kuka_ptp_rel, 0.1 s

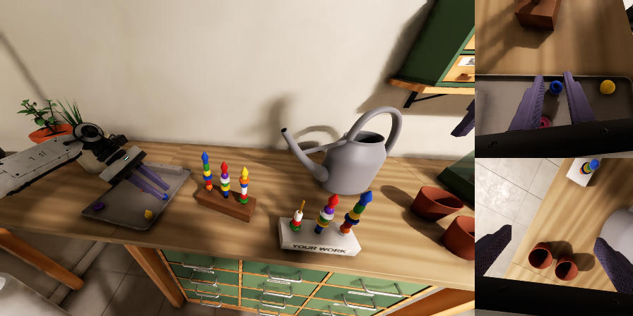R joints 155 55 -126 85 -58 114 -85, 392 -387 327, 0 0 -100, 94 34 0, 128. L joints 70 61 -67 75 -63 84 -78, 509 304 41, 1 -62 -79, -100 -3 0, 30. Torso joints 311. Base. Head 6 35. Camera 158 9 447, 81 9 -57, 10 -99 0

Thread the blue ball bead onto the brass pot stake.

L: PTP_REL {A1 -0.56, A2 -0.07, A3 -0.09, A4 -0.12, A5 -0.06, A6 -0.49, A7 -0.43}
